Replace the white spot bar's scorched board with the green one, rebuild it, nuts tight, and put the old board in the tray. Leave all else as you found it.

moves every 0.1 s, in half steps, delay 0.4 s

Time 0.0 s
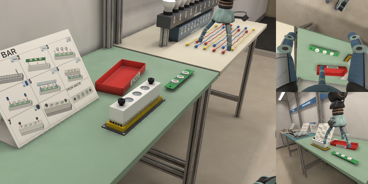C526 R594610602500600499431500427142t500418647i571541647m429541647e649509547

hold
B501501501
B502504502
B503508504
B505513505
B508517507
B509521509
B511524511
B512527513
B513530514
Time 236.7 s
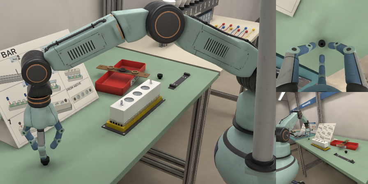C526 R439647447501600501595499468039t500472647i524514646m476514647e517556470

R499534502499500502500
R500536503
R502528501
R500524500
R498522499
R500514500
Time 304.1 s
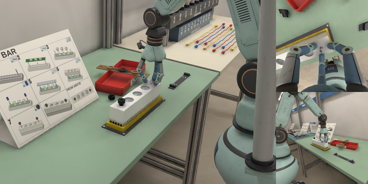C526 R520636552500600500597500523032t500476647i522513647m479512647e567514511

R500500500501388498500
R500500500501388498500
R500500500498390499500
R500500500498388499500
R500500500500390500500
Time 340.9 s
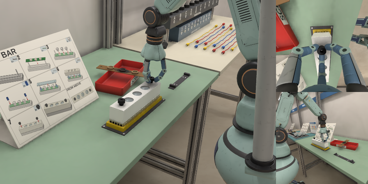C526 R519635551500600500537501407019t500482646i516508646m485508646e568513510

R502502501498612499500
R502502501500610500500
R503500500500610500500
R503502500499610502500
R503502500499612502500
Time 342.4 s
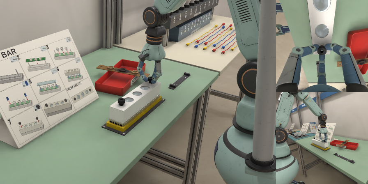C526 R519635552500600500459500591019t500482646i516508646m485509646e567513510

R501502498500610500500
R501502498500610500500
R500502500500612500500
R500502500500612500500
R500502500500612500500
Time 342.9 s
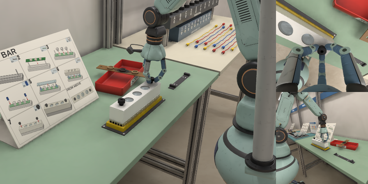C526 R519635552500600500558500582019t500482646i516508646m485509646e567513510

R500502500502610501500
R500502500502602501500m511488492
R500502500500566500500
hold
R500500500500504500500
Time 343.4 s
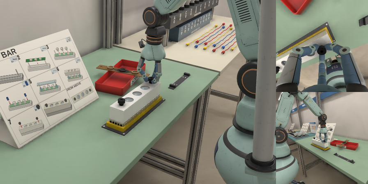C526 R519635552500600500600500492019t500482646i516508646m485508646e567513510

hold
hold
hold
hold
R500498500
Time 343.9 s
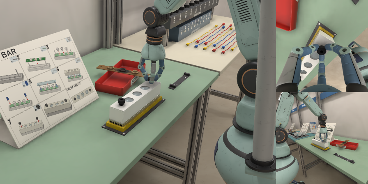C526 R519635551500600500588500453019t500482646i516508646m485508646e567513510

hold
R500498500
R500496500
hold
R500500500
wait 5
R500500500500504500500t500509496i492494496m509493495
R500500500500506500500t500503499i498498499m503498499
R500500500500502500500t500499500i501501500m499501500
R500500500500488500500t500497500i503502500m497501500
R500500500500448500500t500497500m497501500
R500500500500410500500
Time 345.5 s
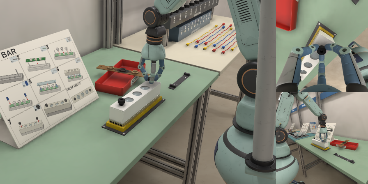C526 R519635551500600500588500453019t500482646i516508646m485508646e568513510

R500500500500394500500
R500500500500390500500t500499500i501501500m498501500
R500500500501388498500t500499500i501501500m498502500
R500500500501388498500
R500500500498388499500t500499500i501501500
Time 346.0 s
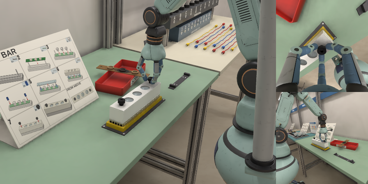C526 R519635551500600500599500486026t500478646i519510646m482509646e568513510

R500500500498390499500
R500500500500390500500
R500500500500388500500
R500500500500388500500
R500500500500388500500
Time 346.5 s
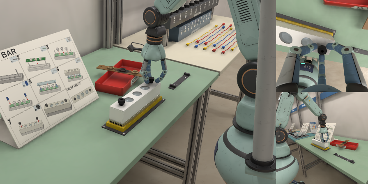C526 R519635551500600500563500578030t500477646i520511646m480511646e568513510

R500500500501390498500
R500500500501388498500
R500500500498388499500
R499500502498388499500
R499500502500390500500
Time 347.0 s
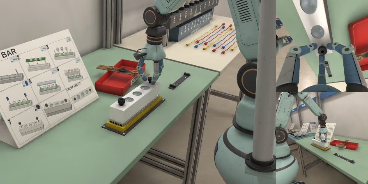C526 R519635551499600500465500594031t500476646i520512646m479511646e568513510

R500500500500390500500
R501500498501388498500
R500500500501390498500
R500500500500388500500
R500500500500388500500
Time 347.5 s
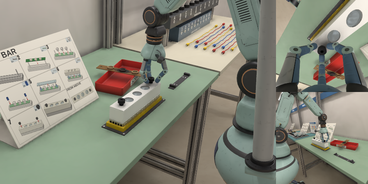C526 R519635552500600500401500517031t500476646i520512646m479511646e567513510

R500500500500388500500
R500500500501390498500
R500500500501388498500
R500500500500390500500
R500500500500390500500
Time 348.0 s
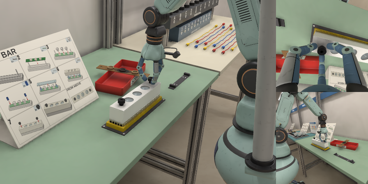C526 R519635552500600500436500423031t500476646i520512646m479511646e568513510

R500500500500394500500t500505500i496498500m504498500
R500500500500434500500t500511500i491495500m510495500
R500500500500486500500t500511500
R500500500500544500500t500501500i500500499m500500499
R501502498500588500500t500504496i495497496m505497495
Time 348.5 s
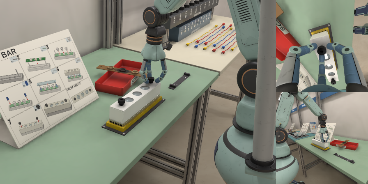C526 R519635552500600500533500406031t500476646i520512646m479511646e567513510

R501502498500608500500t500508494i488494492m511492492
R500500500500612500500t500511494i485493492m514490492
R500500500500612500500i486494493m512491493
R500498500499610502500
R500498500499610502500m512491493
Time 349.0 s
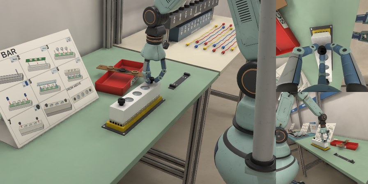C526 R519635552500600500529500404022t500481647i517509646m484510646e567513510

R502498501500610500500i487495494
R502498501500610500500
R500498500500614500500
R502498501500614500500
R502498501500612500500
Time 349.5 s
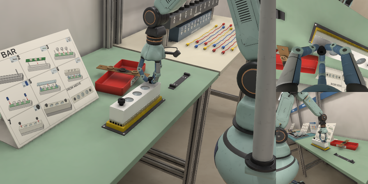C526 R519635551500600500432500427019t500482646i515508645m485510645e567513510

R502498501500610500500i486494493m511489493
R502498501500610500500
R502498501502610501500
R503500500502612501500
R503498500499610502500
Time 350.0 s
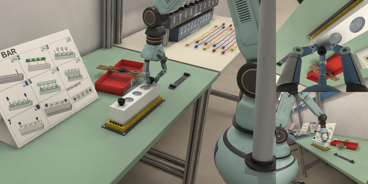C526 R519635551500600500402500522019t500483645i516509645m485510645e567513510

R503498500499610502500
R502498501500610500500
R503498500500612500500
R503500500500612500500
R501500498500612500500
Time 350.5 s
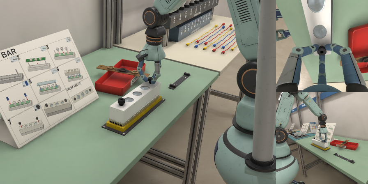C526 R519635551500600500469500595019t500482646i515509645m485509645e567513510

R501498498500610500500
R501498498502610501500
R501500498502610501500
R500498500499612502500
R498498499499612502500
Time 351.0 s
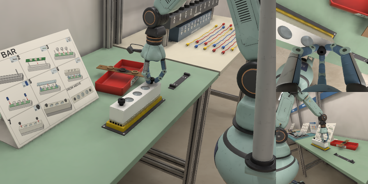C526 R519636552500600500566500575019t500482646i515508645m484509645e567514510

R498500499500604500500
R498498499500564500500
hold
hold
hold
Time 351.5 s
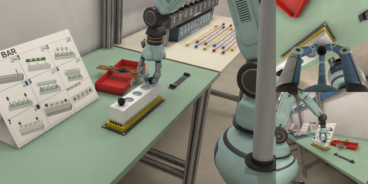C526 R519636552500600500598500480019t500482646i515509645m484509645e567513510

R498498499500504500500t500505498i493497497m506495497
R498498499500506500500t500501500i499500500m501500500
R498500499500500500500t500498500i502501500m498501500
R500500500500486500500t500497500i502502500m497501500
R500500500500448500500
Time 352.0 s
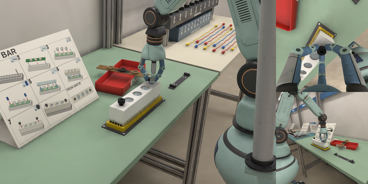C526 R519636552500600500589500454019t500482646i515509645m484509645e567513510

R500500500500410500500
R500500500500392500500t500499500i502501500
R500500500500388500500t500498500m499501500
R500500500500390500500i502501501m498501501
R500500500500388500500i502501501
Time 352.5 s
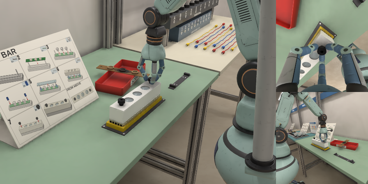C526 R519636552500600500594500466025t500479646i517510646m482510646e567513510

R500500500500388500500
R500500500500390500500
R500500500500390500500
R500500500501390498500
R500500500501388498500
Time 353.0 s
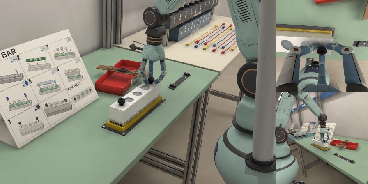C526 R519636551500600500577500564030t500477646i520512646m480511646e567513510

R500500500500388500500t500499500
R500500500500390500500m500501500
R500500500500390500500
R500500500498388499500
R500500500500390497500
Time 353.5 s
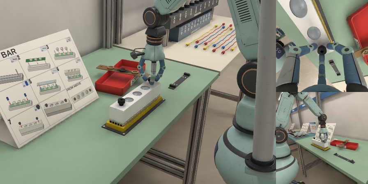C526 R519636551500600500484500599031t500477646i520512646m480511646e567513510

R499500502501388498500
R500500500500388500500
R500500500500388500500
R500500500500388500500
R500500500500388500500
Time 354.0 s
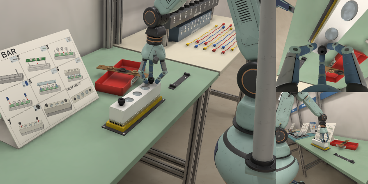C526 R519636551500600500407500537031t500476646i520512646m480512647e567513510

R500500500501390498500
R500500500501388498500
R500500500500388500500
R500500500500390500500
R500500500501388498500
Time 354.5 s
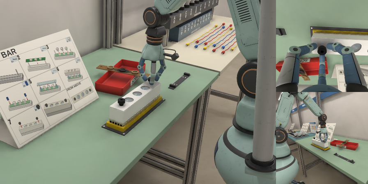C526 R519636552500600500421500438031t500476646i520512646m480512647e567513510

R500500500501388498500
R500500500500398500500t500505500i495497500m505497500
R500500500500434500500t500511500i490494500m510494500
R500500500500484500500i490494500m510494500
R500500500500544500500t500501500i499499499m501499499
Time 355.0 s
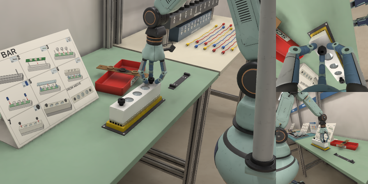C526 R519636552500600500514500401031t500476646i520512646m480512647e567513510

R500500500500590500500t500502497i494497495m507496495
R500502500500608500500t500508494i487494491m512492491
R500500500499612502500t500511494i484493491m515490490
R500500500499612502500
R500498500500610500500t500509496i485495492m513490492
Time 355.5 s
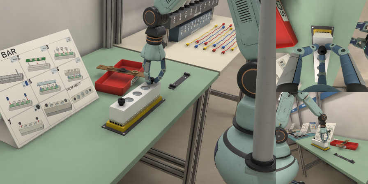C526 R519635552500600500547500412021t500482648i516509648m484510648e567513510

R500498500500612500500
R499498502500610500500i485496492
R499498502500612500500i485496493
R499498502500612500500
R500498500502610501500
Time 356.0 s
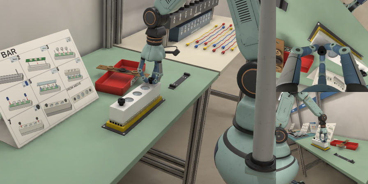C526 R519636551500600500449500414019t500482645i516507646m485510646e567514510

R500498500502612501500
R502498501499612502500i484497493m513489492
R502498501499612502500
R502498501500612500500
R502498501500612500500
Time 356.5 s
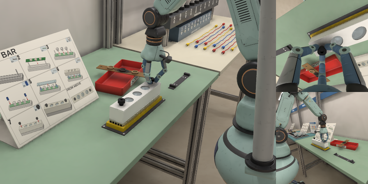C526 R519636551500600500400500500019t500482645i516507645m485510646e567514510

R502498501500612500500
R502498501502612501500
R502498501502610501500
R502498501499610502500
R503498500499612502500
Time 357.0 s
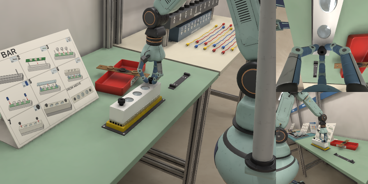C526 R519636551500600500449500586019t500482645i515508646m485509646e567514510

R503498500500614500500
R501498498500612500500
R501498498500612500500
R501498498500612500500
R500500500500612500500
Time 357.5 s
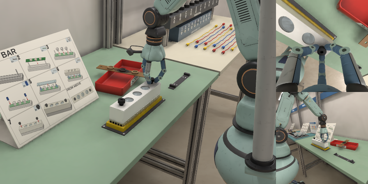C526 R519636552500600500549500587019t500482645i515508646m484509646e567514510

R500500500500610500500i484497493
R500498500502602501500
R500498500502564501500
R498498499500526500500
Rt500507497i487498494m512492493
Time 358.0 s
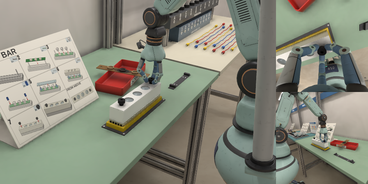C526 R519636552500600500600500501019t500482645i515508646m484509646e567514511

Rt500506497i489499495m510493494
Rt500505498i491498496m509494496
R500500497500502500500t500502500i497499499m503498499
R500500497500504500500t500499500i501500500m499500500
R498498499500500500500t500497500i502502500m497501500
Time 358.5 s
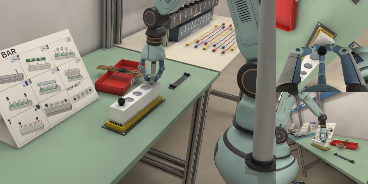C526 R519636552500600500588500453019t500482645i515509646m484509646e567514510

R498500499500488500500i502502500
R498500499500450500500t500498500
R501500498500410500500
R500500500500390500500
R500500500500390500500
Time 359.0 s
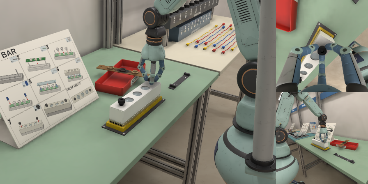C526 R519636552500600500588500453024t500480646i517510646m482510646e567514510

R500500500501388498500t500501500
R500500500501388498500t500500499i501501500m499501500
R500500500500388500500t500499500i502501500
R500500500498388499500t500498501
R500500500498388499500t500498501i502501500m499501500
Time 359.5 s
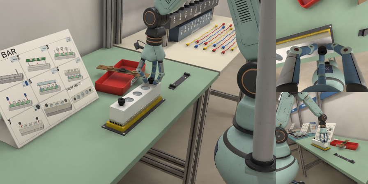C526 R519636551500600500593500536027t500479646i518511646m481510646e567513510

R500500500500388500500t500498501
R500500500500388500500
R500500500500388500500
R500500500500388500500
R500500500501390498500
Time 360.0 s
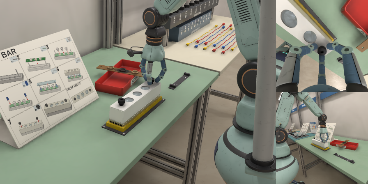C526 R519636551500600500516500599030t500477646i520512646m480511646e567514510

R500500500501388498500
R500500500500390500500
R500500500498390499500
R500500500501388498500
R500500500501388498500
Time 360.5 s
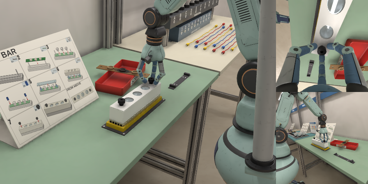C526 R519636551500600500422500563031t500476646i521512646m479512646e567513510

R500500500500390500500
R500500500498388499500
R500500500500388500500
R500500500500390500500
R500500500501390498500
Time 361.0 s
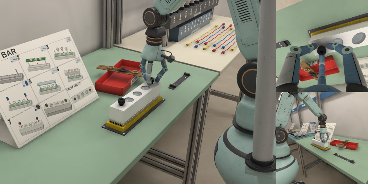C526 R519636551500600500406500465031t500476646i521512646m479512646e567513510

R500500500501388498500
R500500500500388500500
R500500500500388500500
R500500500500396500500t500506500i496497500m505497500
R500500500500436500500t500512500i490494500m510494500
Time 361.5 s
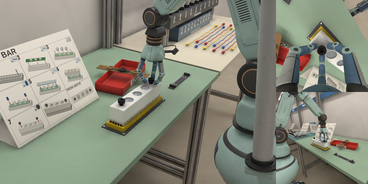C526 R519636551500600500482500402031t500476646i521512646m479512646e567514510

R500500500500486500500t500512500
R500500500500544500500t500501499i499499499m502499499
R500502500500588500500t500504496i493496495m507496495
R500502500500608500500t500509493i487493491m512493491
R500500500500612500500t500512493i484492491m514491491
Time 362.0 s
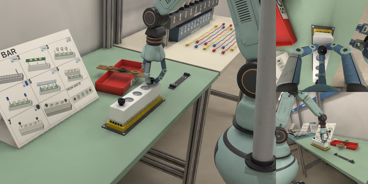C526 R519636551500600500558500419021t500482647i517510647m484509647e567514510

R500498500500612500500
R501498498500612500500t500511495m513493493
R501498498502610501500
R501498498502610501500
R501498498499612502500
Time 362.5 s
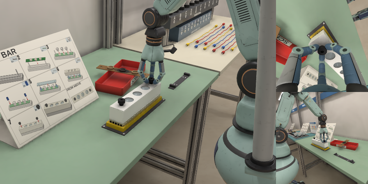C526 R519636552500600500478500403019t500483646i516509646m485508645e567514510

R500498500499610502500
R498498499499612502500
R500498497500612500500
R498498499500614500500
R498498499500610500500
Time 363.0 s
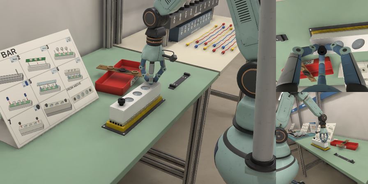C526 R519636552500600500405500470019t500483646i516509646m485508645e567514510

R500498500500610503500
R500498500500612503500
R498498499500612500500
R498498499500610500500
R500498500500612500500
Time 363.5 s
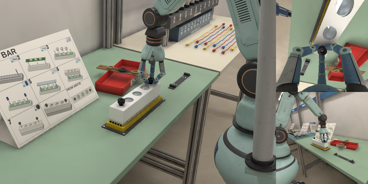C526 R519636551500600500425500566019t500483646i516509646m485508646e567514511

R500498500499610502500
R500498500502610501500
R500498500502610501500
R499498502500610500500
R500498503500612500500
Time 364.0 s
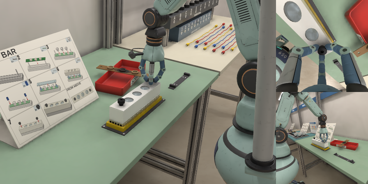C526 R519636551500600500520500598019t500483646i516509646m485508645e567514510

R502498501500612500500
R500498500502610501500
R500498500502612501500
R502498501500604500500
R502498501500566500500
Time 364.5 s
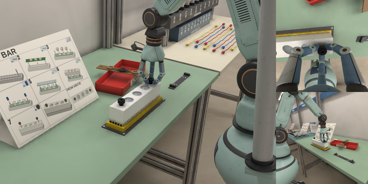C526 R519636551500600500595500532019t500483646i516509646m485508645e567514511

R502498501500522500500
hold
R500498500500500500500
hold
hold
